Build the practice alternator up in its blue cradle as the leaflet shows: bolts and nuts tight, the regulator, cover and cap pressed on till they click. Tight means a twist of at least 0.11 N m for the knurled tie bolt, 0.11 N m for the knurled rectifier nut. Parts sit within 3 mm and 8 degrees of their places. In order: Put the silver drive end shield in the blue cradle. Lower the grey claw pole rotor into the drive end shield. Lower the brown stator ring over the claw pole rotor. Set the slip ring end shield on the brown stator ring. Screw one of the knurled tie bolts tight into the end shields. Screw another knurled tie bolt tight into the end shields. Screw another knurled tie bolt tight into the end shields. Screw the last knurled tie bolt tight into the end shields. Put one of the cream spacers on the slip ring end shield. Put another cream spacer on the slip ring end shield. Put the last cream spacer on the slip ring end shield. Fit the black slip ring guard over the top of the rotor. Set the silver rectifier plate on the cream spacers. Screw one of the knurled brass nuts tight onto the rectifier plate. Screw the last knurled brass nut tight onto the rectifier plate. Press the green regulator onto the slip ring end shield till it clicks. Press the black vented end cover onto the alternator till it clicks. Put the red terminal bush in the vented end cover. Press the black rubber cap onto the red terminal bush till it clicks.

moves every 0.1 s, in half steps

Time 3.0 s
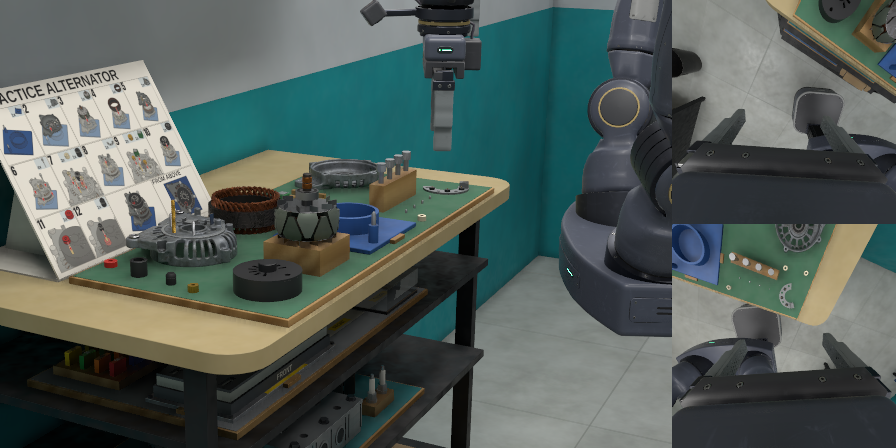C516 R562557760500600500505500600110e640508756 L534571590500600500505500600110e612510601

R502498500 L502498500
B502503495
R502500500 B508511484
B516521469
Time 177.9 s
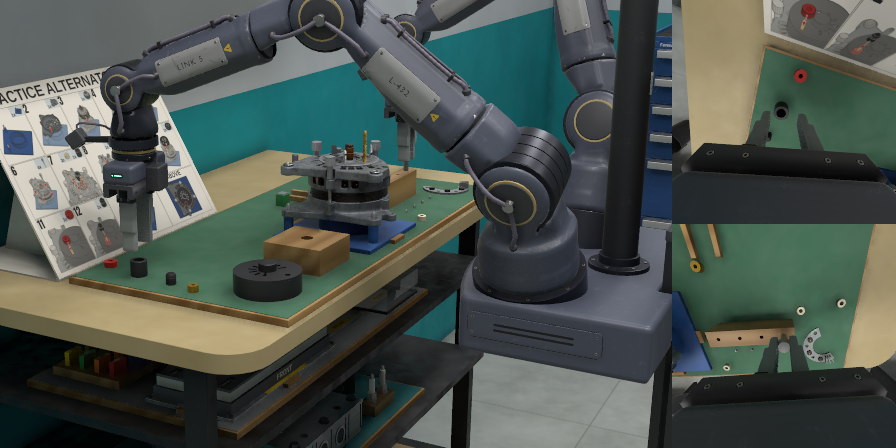C516 R534615755500600500543500590015e597513736 L430621640500600500527500596038e500534618

R502474500
R502448500
R502428500
R502426496500496500500
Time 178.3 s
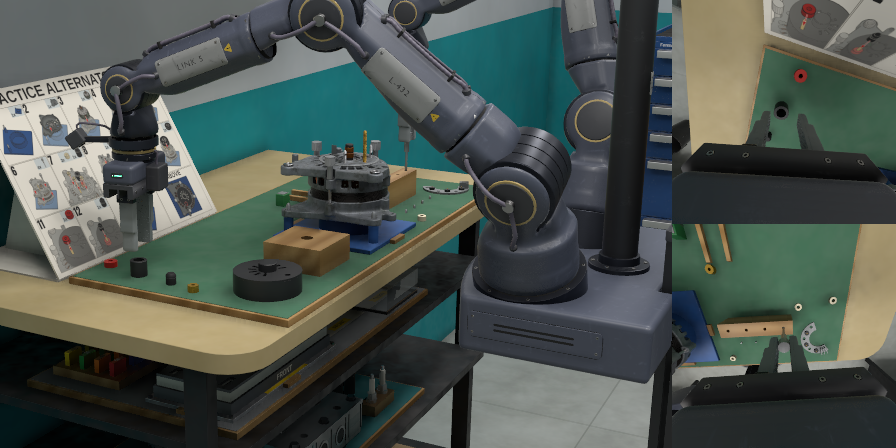C516 R534604755500600500543500590015e601512735 L430621640500600500527500596038e500534618

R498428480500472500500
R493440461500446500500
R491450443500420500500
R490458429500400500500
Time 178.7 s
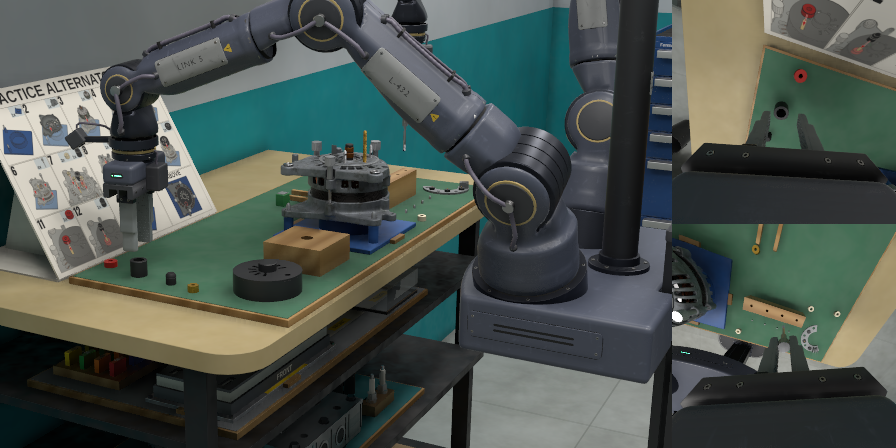C516 R533592746500600500498500600015e606510732 L430621640500600500527500596038e500534618

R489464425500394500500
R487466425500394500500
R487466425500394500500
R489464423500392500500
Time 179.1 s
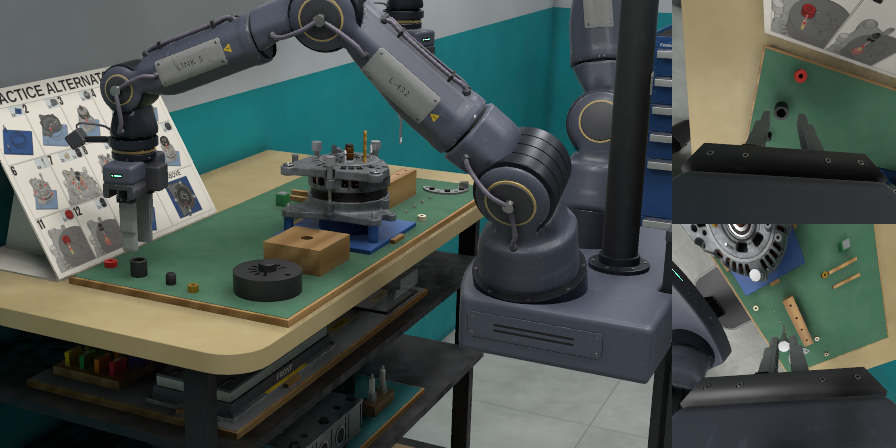C516 R530584730500600500427500569012e607510731 L430621640500600500527500596038e500534618

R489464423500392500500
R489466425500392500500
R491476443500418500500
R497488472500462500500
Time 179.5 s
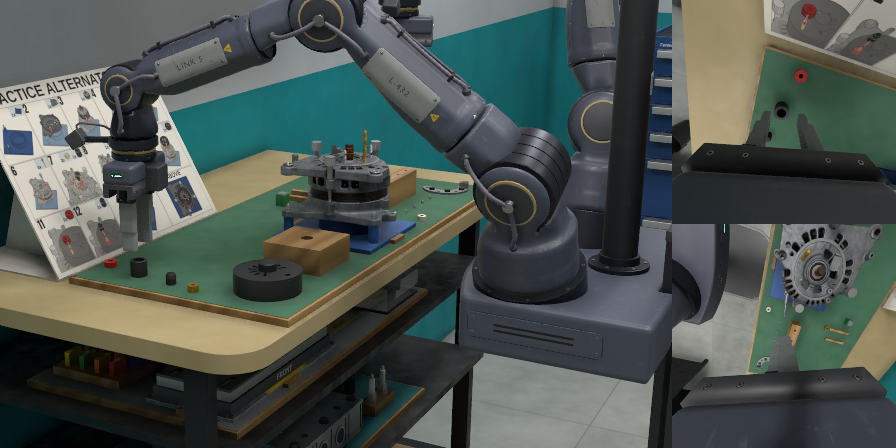C516 R527578716500600501400500508000e604510730 L430622640500600500527500596038e500534618

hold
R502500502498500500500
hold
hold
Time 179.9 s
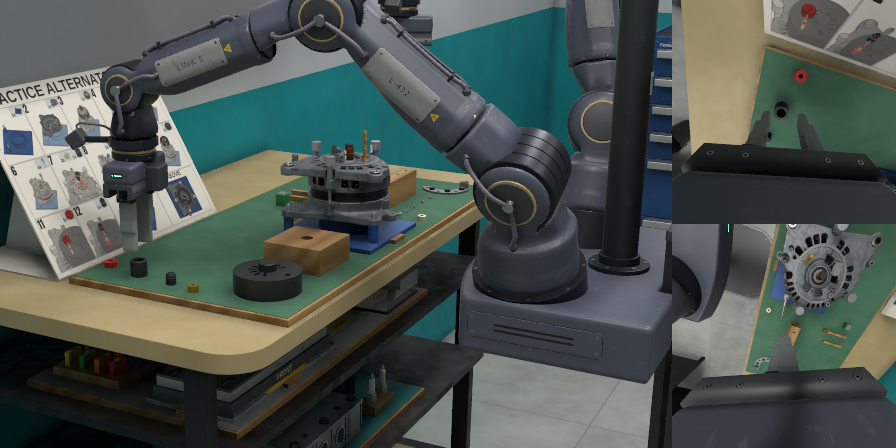C516 R527578716500600500400500507000e604510730 L430621640500600500527500596038e500534618

R504522502492506503520
R504548502483512506500
R505568505475516509500
R505578505469518512500
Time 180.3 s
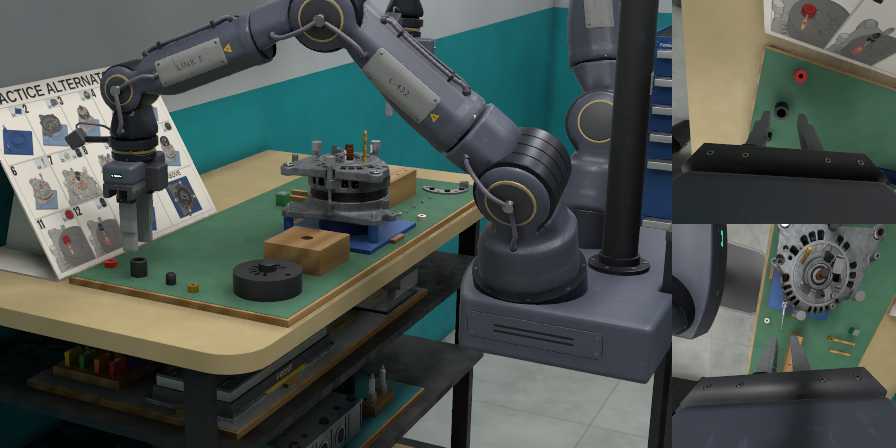C516 R528590717495599486401497516020e606510731 L430621640500600500527500596038e500534618

R507580505467520510500
R506580503469520510500
R506582503467520508500
R504578504468518506500
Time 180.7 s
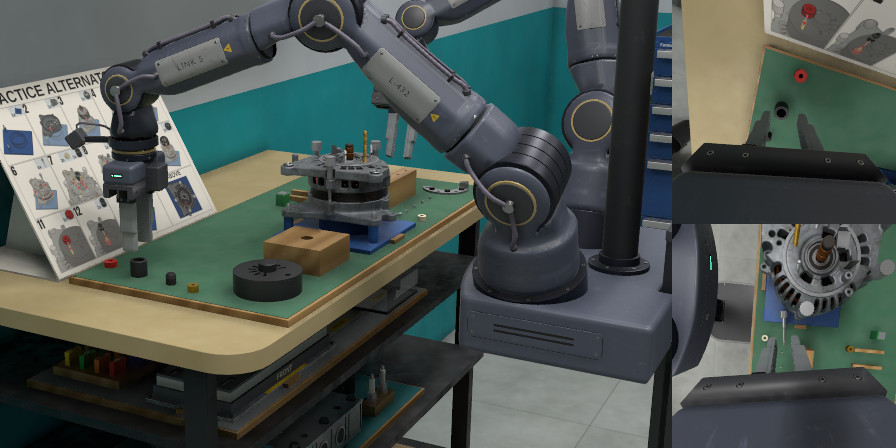C516 R529608718485592464405497532020e605512736 L430621640500600500527500596038e500534618

R502574500474514505500
R499568492480510504500
R496550484490506501500
R496536482496502500500
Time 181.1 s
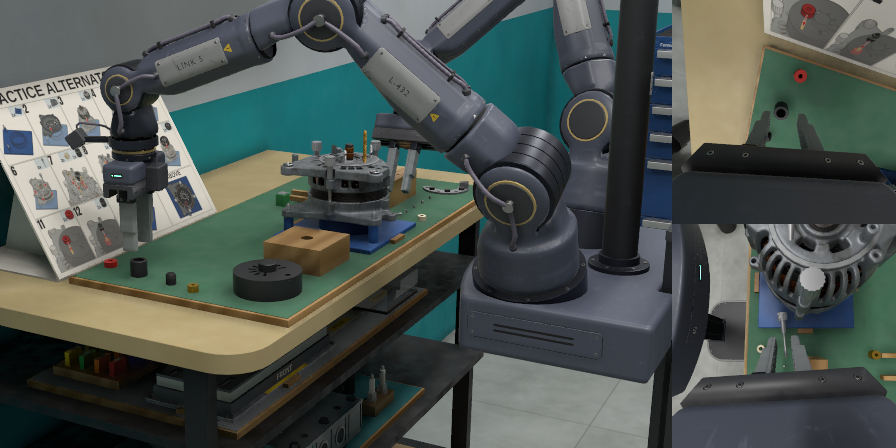C516 R528621716481587454408500538020e598517744 L430621640500600500527500596038e500534618

R499518488
hold
hold
hold
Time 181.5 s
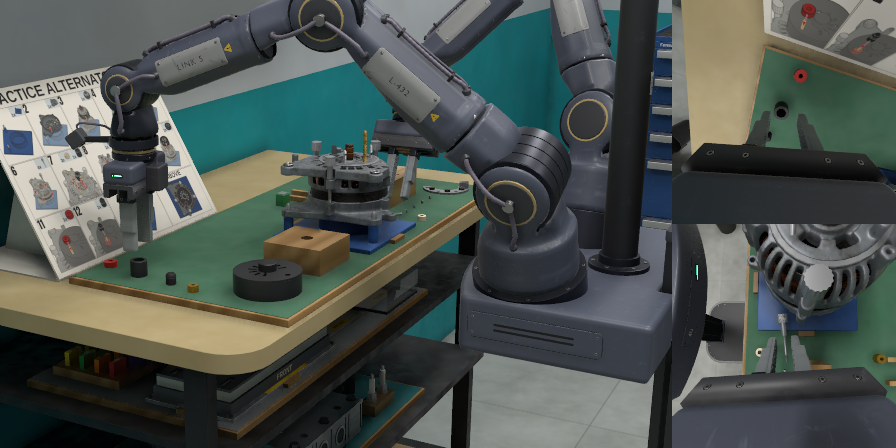C516 R528623715481586454407500538020e596518745 L430621640500600500527500596038e500534618

R499512492
R496526484
R494530485
R496524486
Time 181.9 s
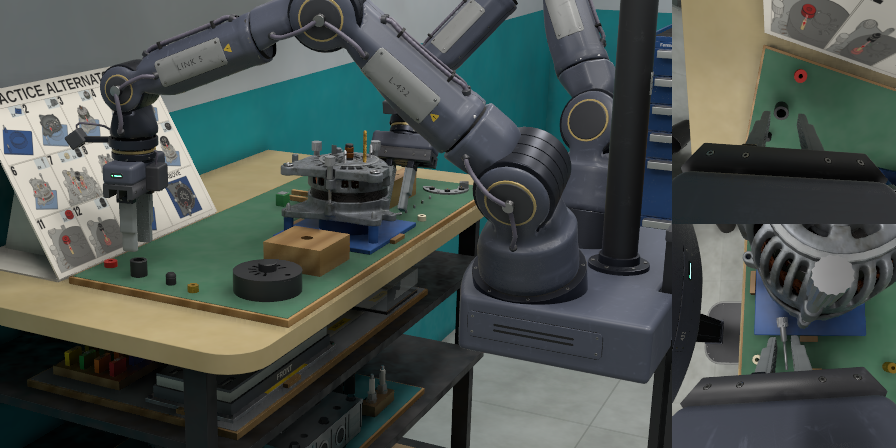C516 R526628712481587454407500538020e592520746 L430622640500600500527500596038e500534618

R499518488
R499514490
R500506496
hold
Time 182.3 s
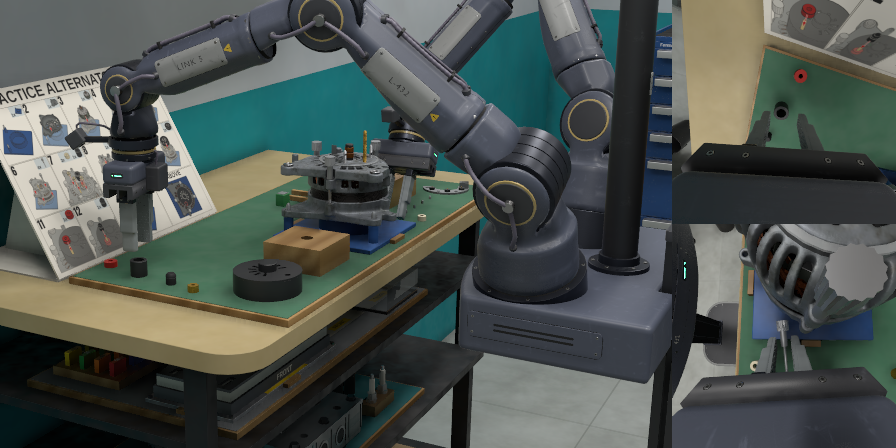C516 R526630711481587454407500538020e589521747 L430621640500600500527500596038e500534618

hold
R502500500500500500480
hold
hold
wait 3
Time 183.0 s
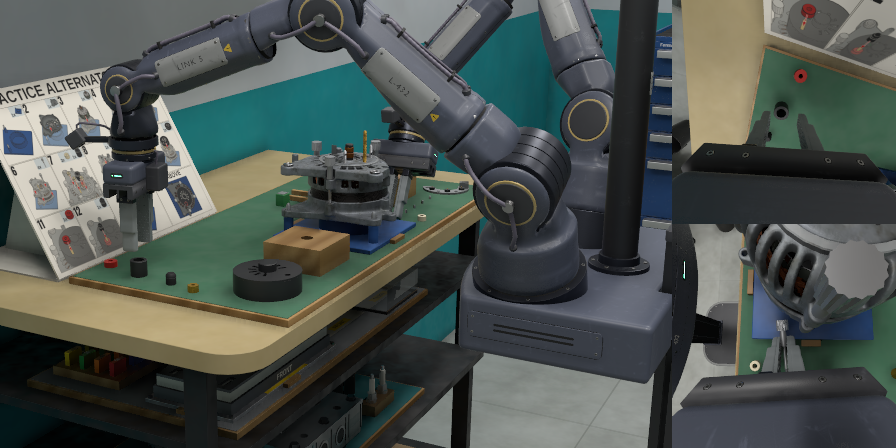C516 R526630711481587454407500538008e589522747 L430621640500600500527500596038e500534618

hold
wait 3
R505486505
R510472515
R515460528
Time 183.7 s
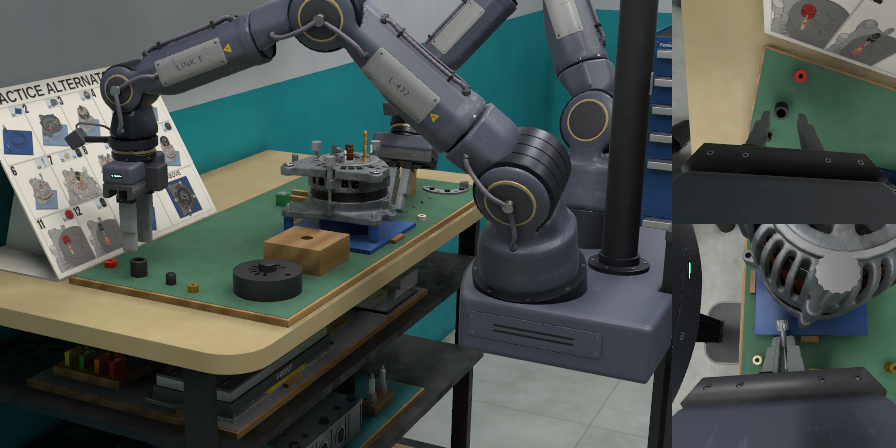C516 R527627713481587454407500538008e592520746 L430621640500600500527500596038e500534618

R517450538
R511438545500502500500
R502434552502504498500
R489454574504510498500
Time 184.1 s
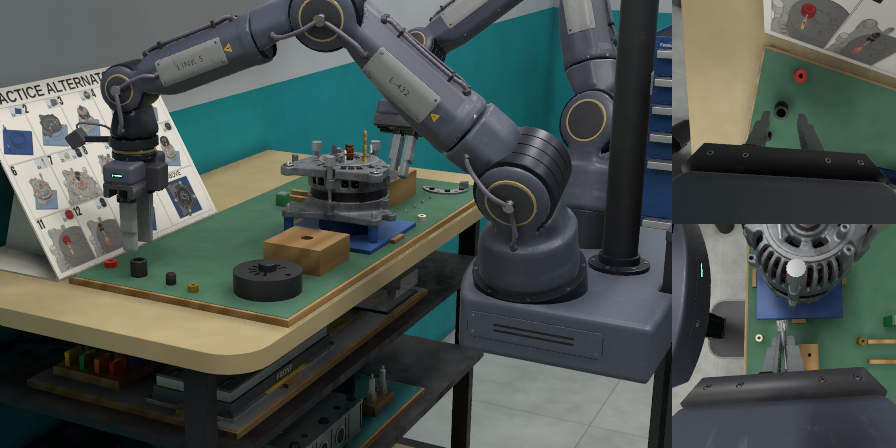C516 R528614724480587455408500540008e602516743 L430621640500600500527500596038e500534618

R479482593504516498500
R472496604504518498500
R472502604504518498500
R478510601504518498500
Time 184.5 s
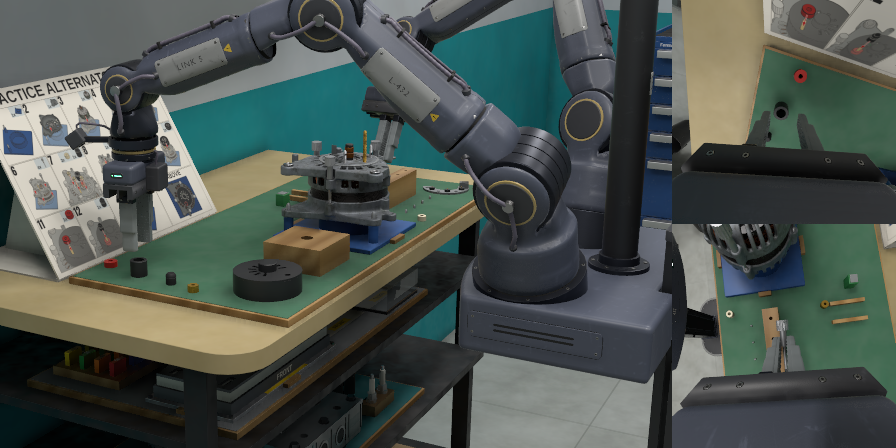C516 R522613746477589460414501552008e599519746 L430622640500600500527500596038e500534618

R483516595504518500500
R487524592504516500500
R490530588504514500500
R492534588504512500500
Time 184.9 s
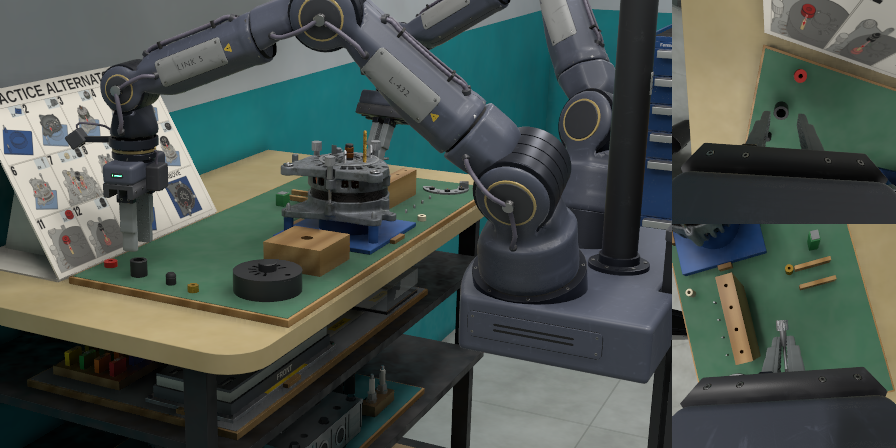C516 R519619766473590465421501561008e594525753 L430621640500600500527500596038e500534618

R492532584502512500500
R493532573502512500500
R493534561502510500500
R496534535
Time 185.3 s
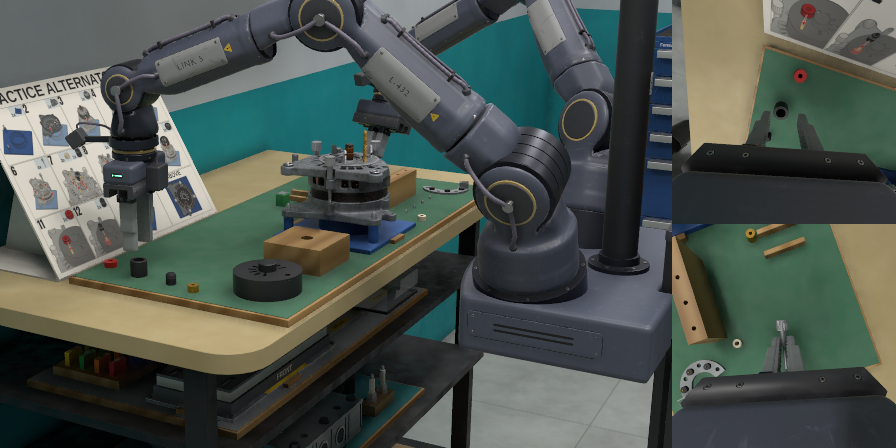C516 R517627781472590467425501567008e590533760 L430621640500600500527500596038e500534618

R499532512
R500520502
R502504498
hold
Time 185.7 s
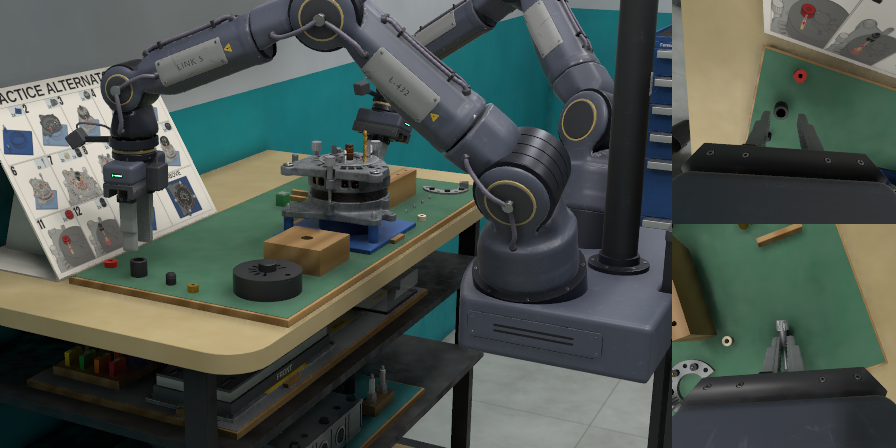C516 R517630781471590468425500567008e588535762 L430621640500600500527500596038e500534618

hold
R500502498500502500500
R500506498500502500522
R502504498
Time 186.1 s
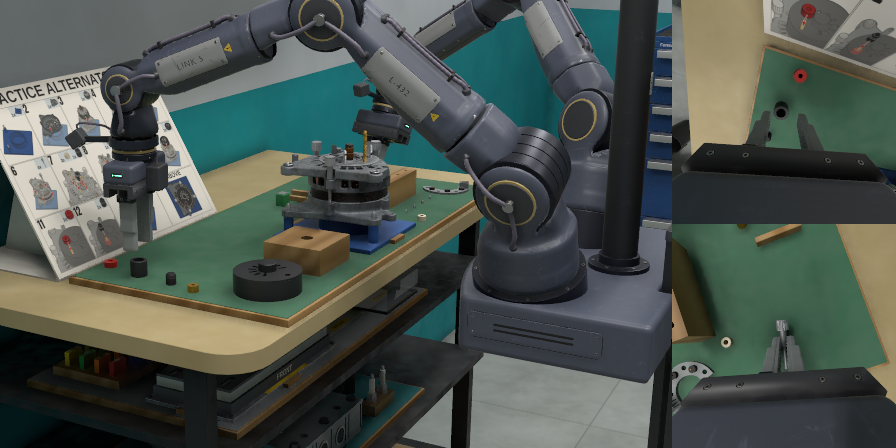C516 R517631781471590468426500567008e588536762 L430621640500600500527500596038e500534618

hold
hold
hold
hold
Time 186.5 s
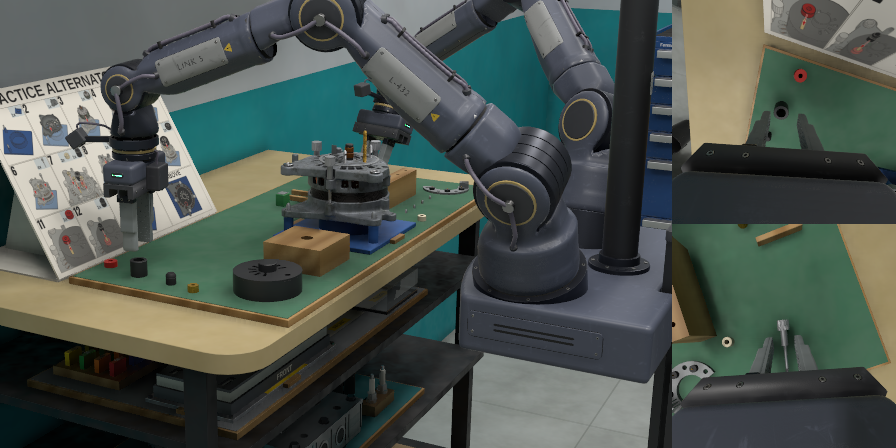C516 R517631781471590468426500567030e588535762 L430621640500600500527500596038e500534618

R500496500
R500480500502500500500
R500464498504500498500
R500464496515500488500
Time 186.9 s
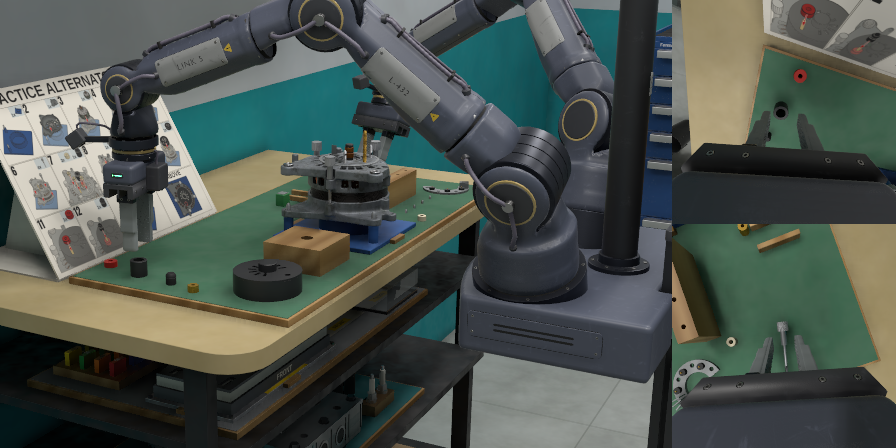C516 R517627781473592470426500567030e589534760 L430621640500600500527500596038e500534618

R497474492527500475500
R495482489536498465500
R493488489542498461500
R493492491544500461500
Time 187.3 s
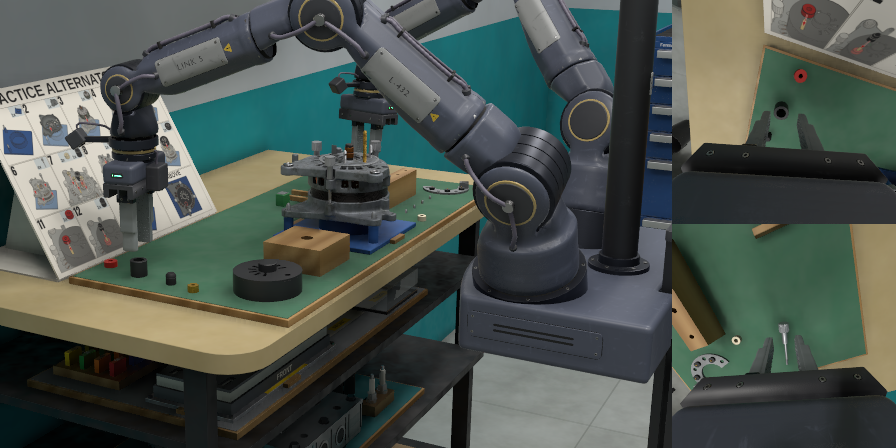C516 R515623779497600496426500567030e580528750 L430621640500600500527500596038e500534618

R493492493544500461500e422496435
R495494491546500460500
R495496489545500458500
R495500491545500458500
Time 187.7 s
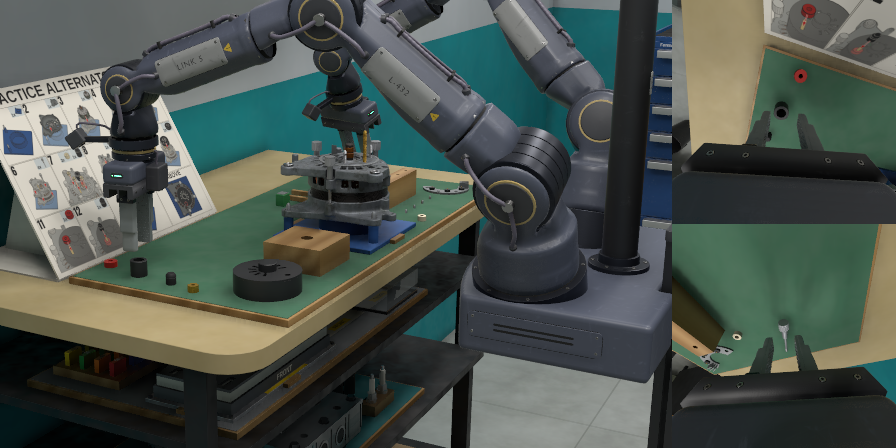C516 R514622778526592528426500567030e564528736 L430621640500600500527500596038e500534618

R493502493546500460500
R495504491542500463500
R495504491536500467500
R497504494527500475500
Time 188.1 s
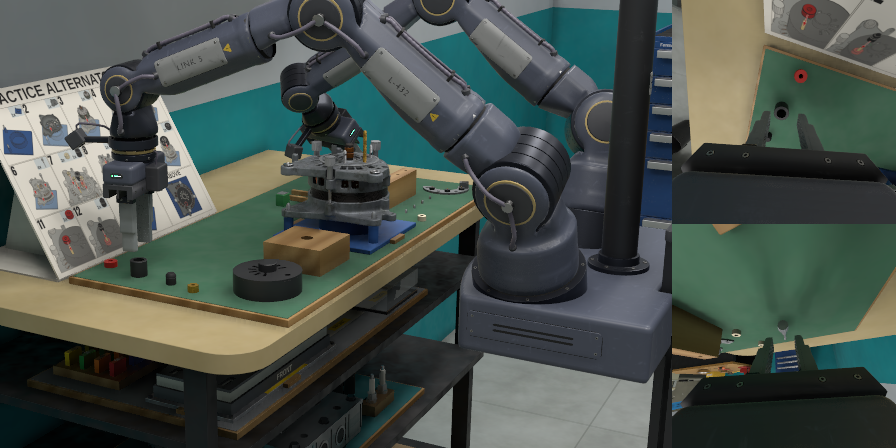C516 R512623776547571553426500567030e548537723 L430622640500600500527500596038e500534618

R500502496518500482500
R502500498509500491500
hold
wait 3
R504500502
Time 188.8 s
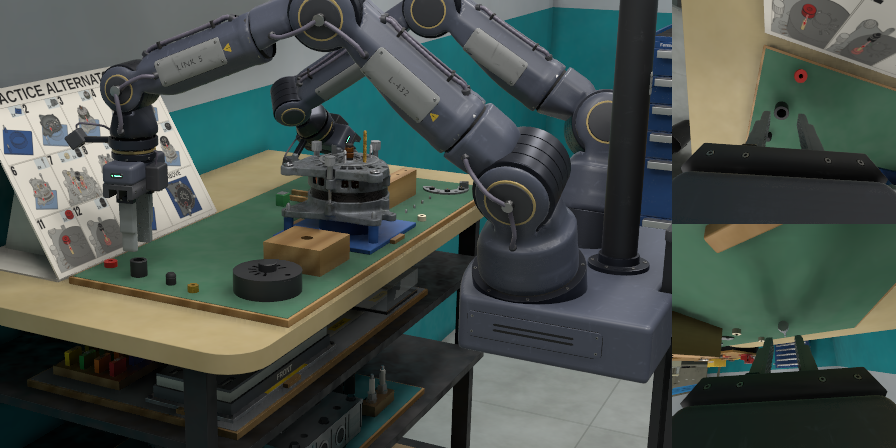C516 R512624775551564557426500567030e543542720 L430621640500600500527500596038e500534618

hold
hold
hold
R507510505
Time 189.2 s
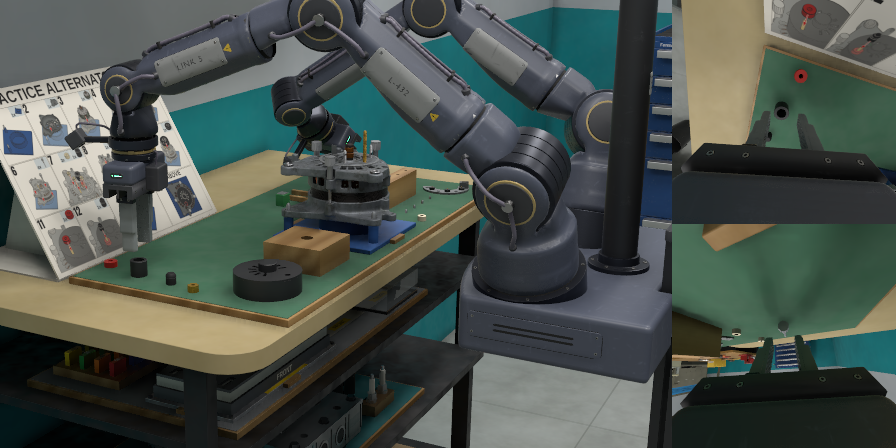C516 R512624776551564557426500567030e543542720 L430621640500600500527500596038e500534618

R511520511
R511522511500498500500
R509520507
R506516503
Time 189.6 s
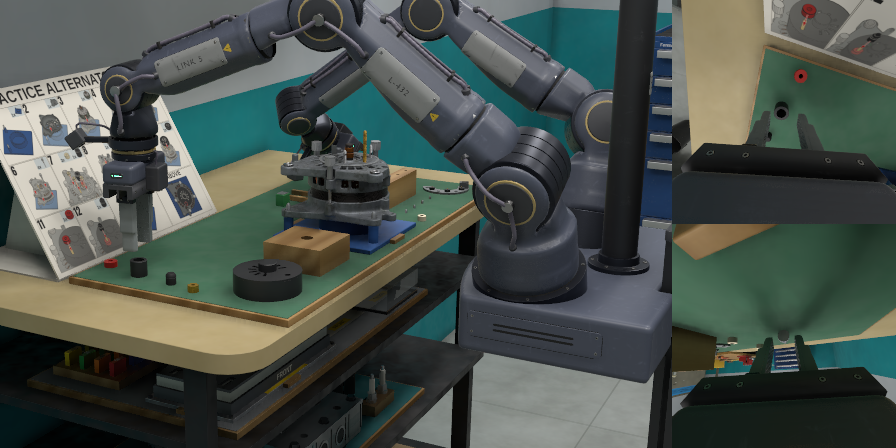C516 R514629778551564557425500566030e543543721 L430621640500600500527500596038e500534618

R502514500
hold
R502502500
hold
R502498500500500500470
R502500500
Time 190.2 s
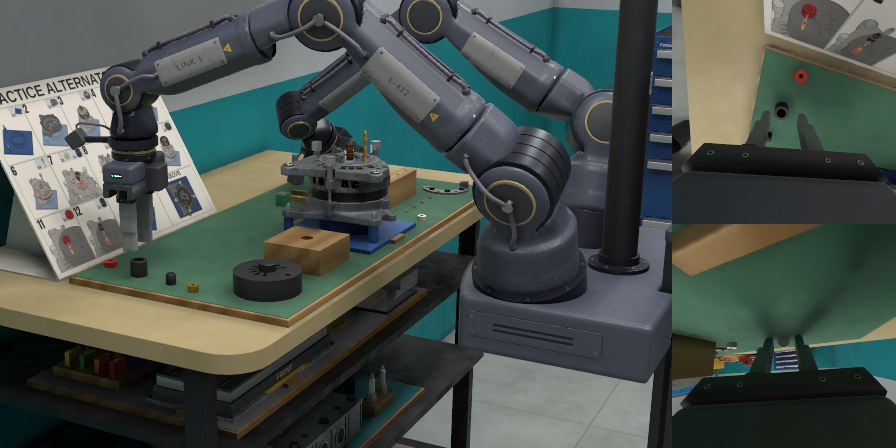C516 R514630778551564557425500566030e542544721 L430621640500600500527500596038e500534618

hold
hold
hold
hold
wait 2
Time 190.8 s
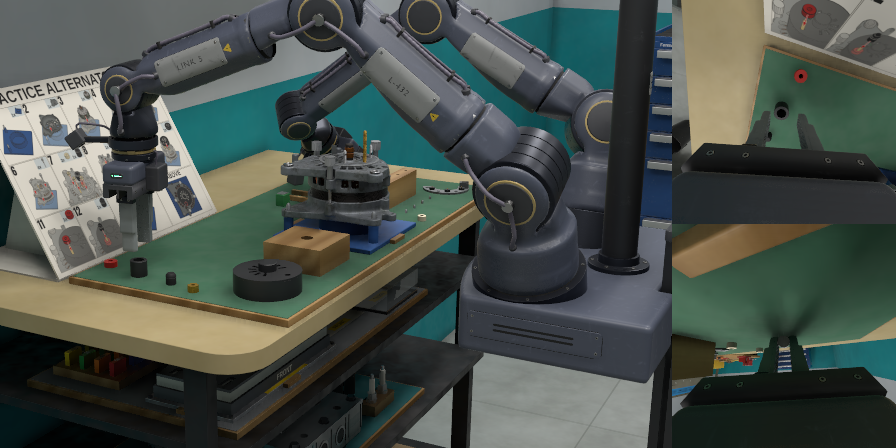C516 R514630778551564557425500566015e542544721 L430622640500600500527500596038e500534618

R504478500
R504458498496500504500
R503448490487500512500
R504446481478500519500
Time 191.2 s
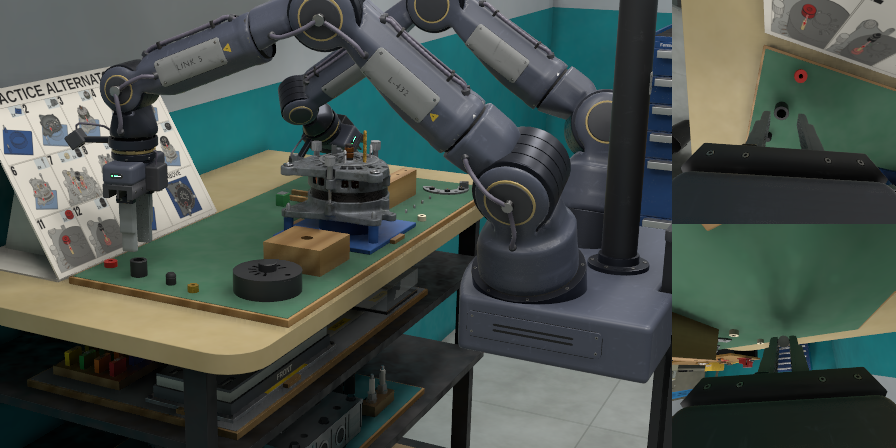C516 R514623777548568555425500566015e546538722 L430622640500600500527500596038e500534618

R505442477471498526500
R505440475467498530500
R505440471467500530500
R504442469467500528500
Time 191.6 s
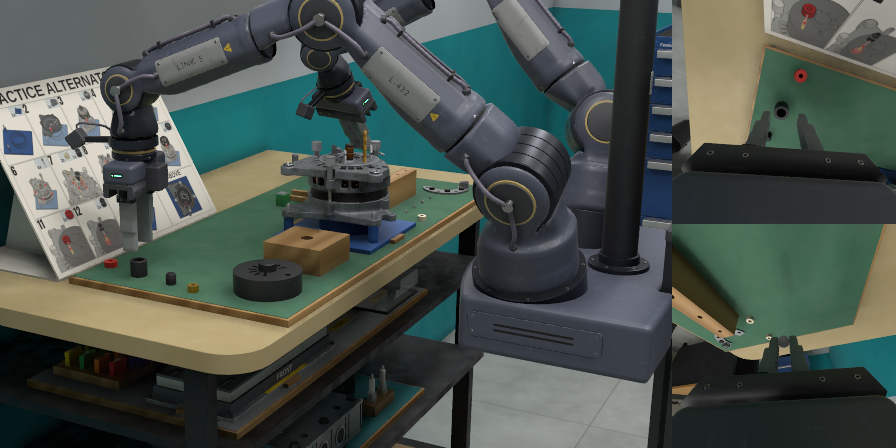C516 R515611771532587537424500565015e563524727 L430621640500600500527500596038e500534618

R504438465465498528500
R505436459465498528500
R506436453465498528500
R506436449465498528500
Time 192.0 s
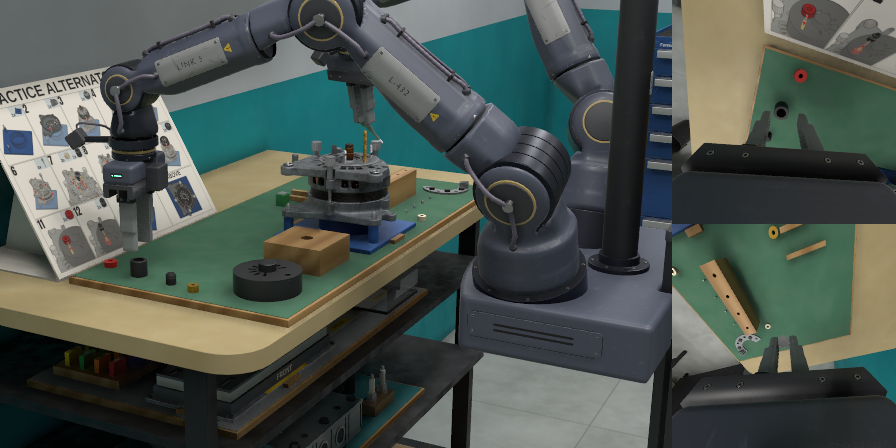C516 R515598763511598514423500564015e580516731 L430621640500600500527500596038e500534618

R508432445463498529500
R508432445463496529500
R507434441463496531500
R509440437463498529500
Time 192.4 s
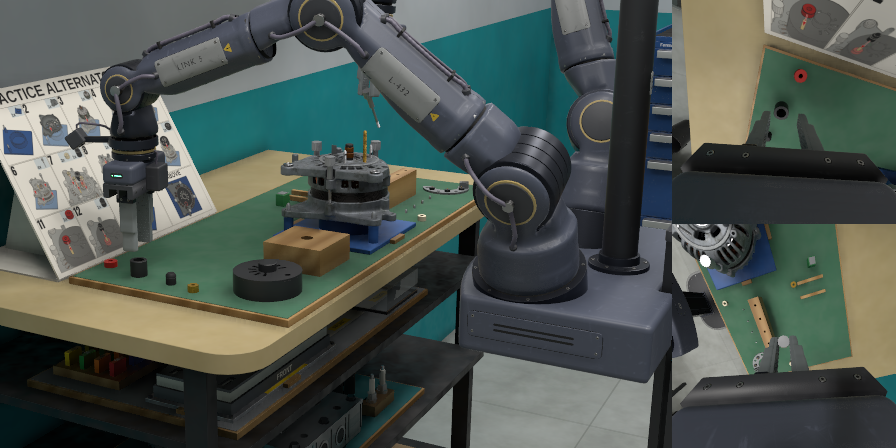C516 R517584751489599487422500562015e596512733 L430621640500600500527500596038e500534618

R509450424465496526500
R509464410465494526500
R509478406469494524500
R511484404472496521500
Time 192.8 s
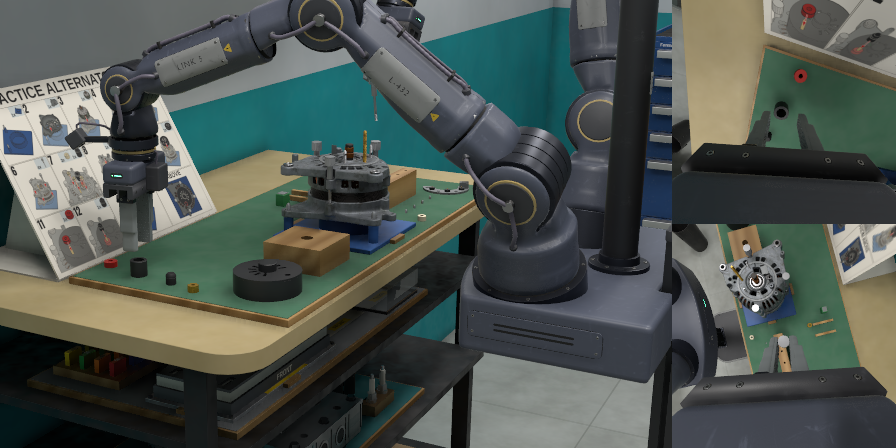C516 R518575732472588462419500559015e608509731 L430621640500600500527500596038e500534618

R511494408482496514500
R510502414489496507500
R508506418494494503500
R508508418
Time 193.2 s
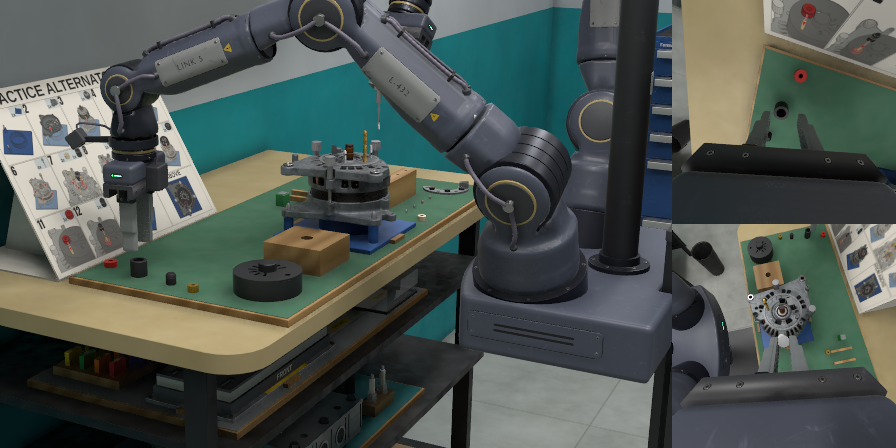C516 R520575713467582453418500557015e614509729 L430621640500600500527500596038e500534618

R509508420500496500500
R511510420500496500500
R511510422500496500500
R509512424500494500500
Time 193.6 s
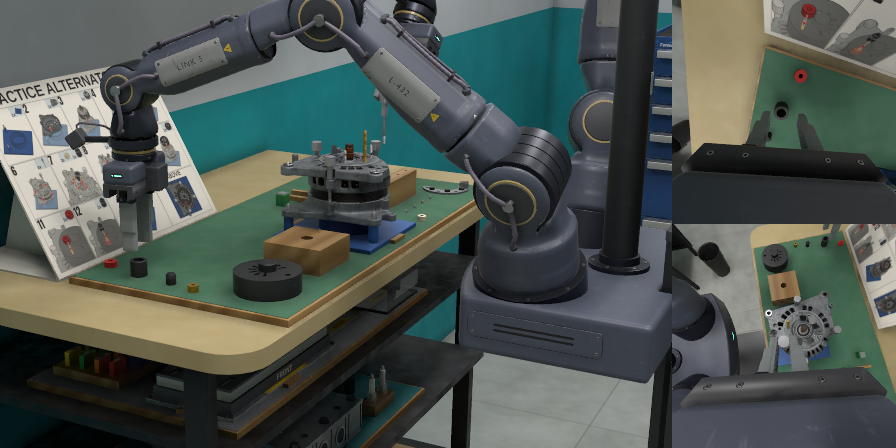C516 R522578696469582452416500554015e616508727 L430621640500600500527500596038e500534619

R507522441
R506534463
R504536481
R503534494
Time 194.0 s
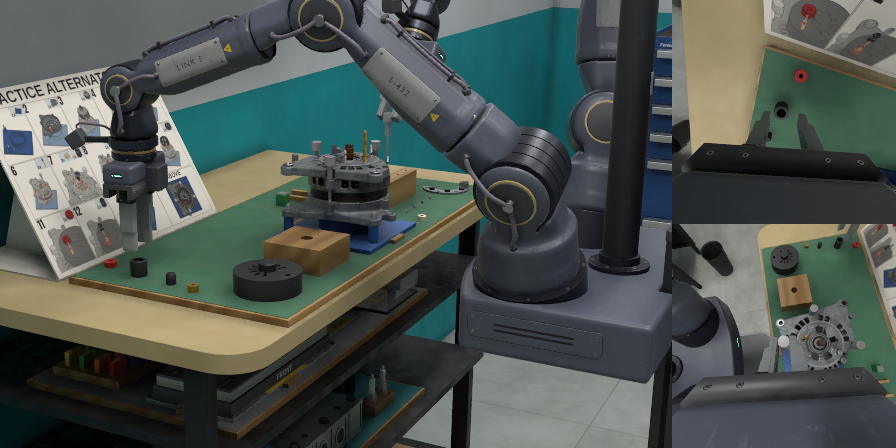C516 R522584687470582451415500553015e613508727 L430621640500600500527500596038e500534619

R504520500
hold
hold
hold
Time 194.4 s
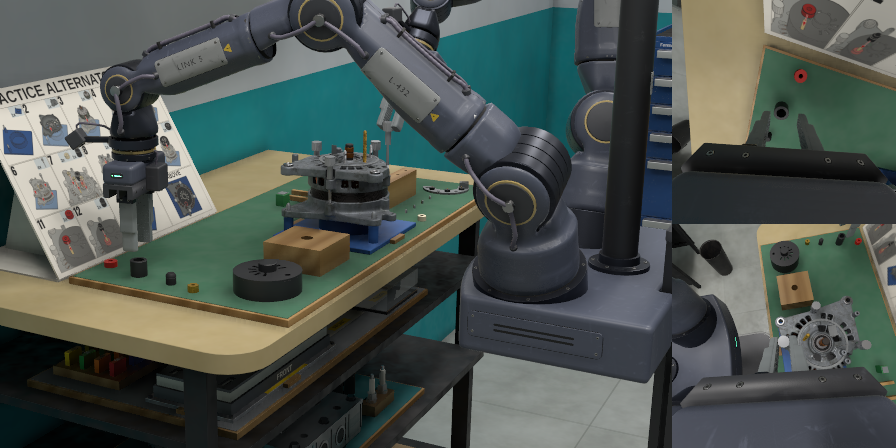C516 R523587687470582451415500553015e612508728 L430621640500600500527500596038e500534618

R502500500
R500504500502500500500
R498508498504500500500
R498506498
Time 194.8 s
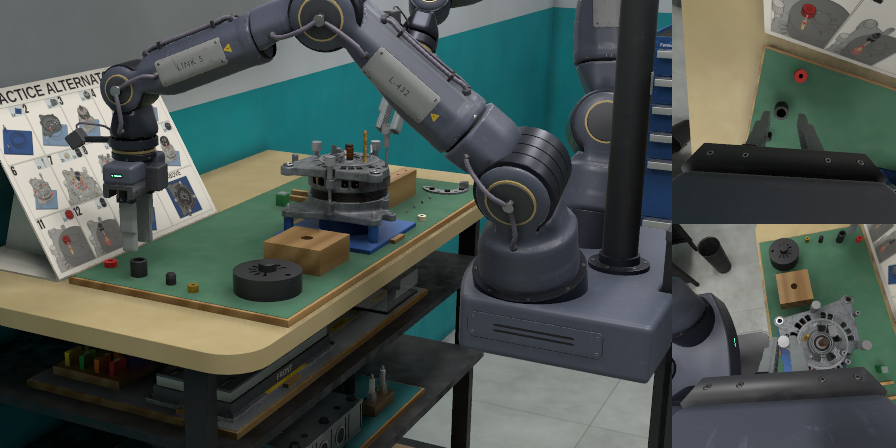C516 R522588687470583453415500553015e611508728 L430621640500600500527500596038e500534618

R500504500
R502504500
R502504500
R502504500
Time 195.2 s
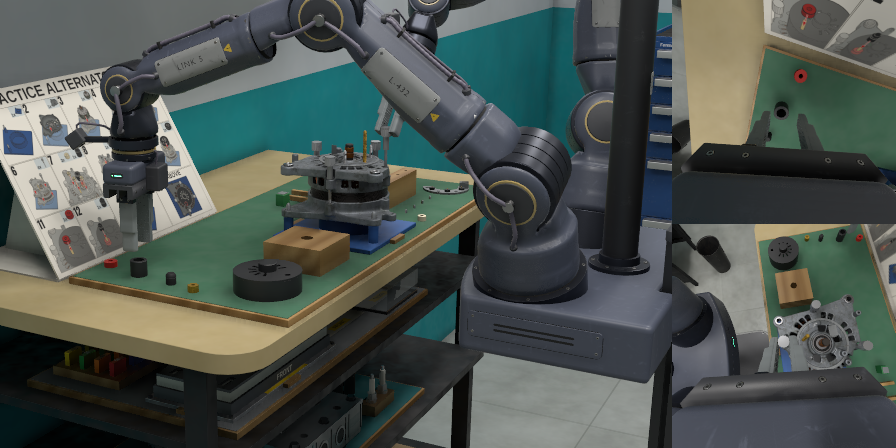C516 R522589687470583453415499553015e610508728 L430621640500600500527500596038e500534618

R502504500
R502506500
R502508500
R502510502
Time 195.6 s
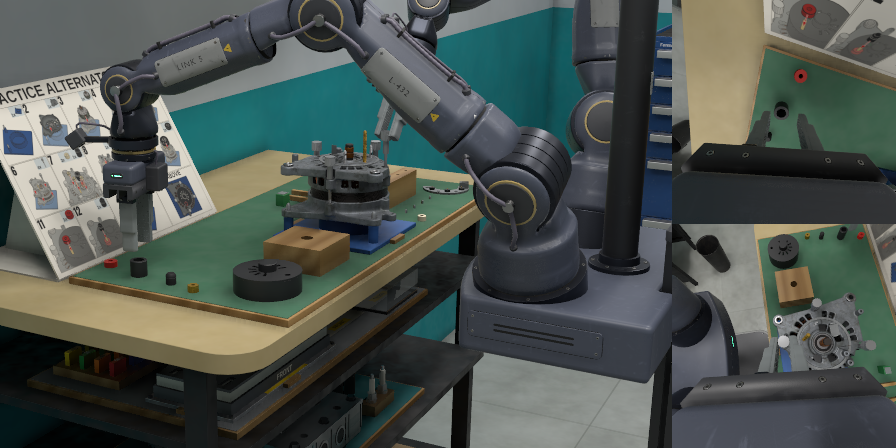C516 R522591687470583453415500553015e609508728 L430621640500600500527500596038e500534618

R502510502
R502510500
R502510500
R502510500
